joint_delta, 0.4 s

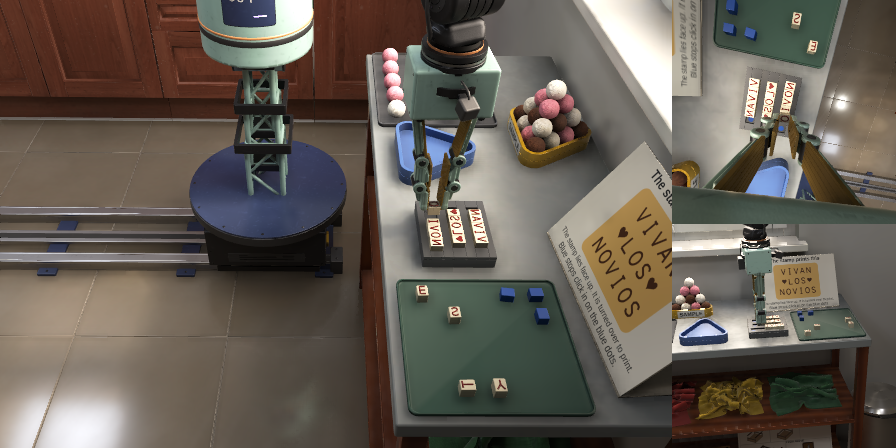R joints -26 54 96 -1 29 23, 780 359 79, 2 0 -100, 6 -100 0, 19. Torso joints 231. Base. Camera 1583 189 751, -73 1 -68, 0 100 1

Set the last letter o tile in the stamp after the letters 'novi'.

R499503501507505529491 B500500500
